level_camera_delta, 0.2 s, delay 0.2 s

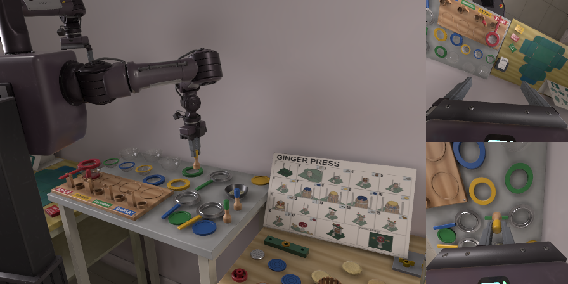R -103 490 1269, 1 100 1, 59 -1 81, 19. L -598 140 1514, 0 100 0, -97 0 25, 110. Base. Camera 636, -2 33 94, 100 7 0

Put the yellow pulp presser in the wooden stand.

R403494489500504501489 L500500500500500500500 B500500500
